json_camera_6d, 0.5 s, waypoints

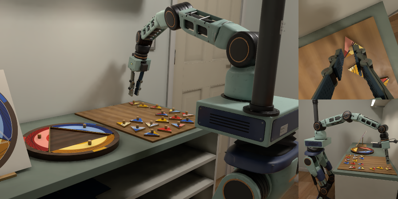R -77 -41 1656, -19 90 39, 78 -11 62, 24. Base. Camera 410, 4 -97 -22
{"arm": {"position": [-0.077, -0.041, 1.656], "rotation": [-0.602, -0.421, 0.678, 0.775, -0.106, 0.623], "gripper": 0.024}, "base": [0.000, 0.000, 0.000]}

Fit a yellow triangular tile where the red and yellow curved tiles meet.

{"arm": {"position": [-0.078, -0.037, 1.665], "rotation": [-0.600, -0.429, 0.675, 0.776, -0.107, 0.622], "gripper": 0.024}, "base": [0.000, 0.000, 0.000]}
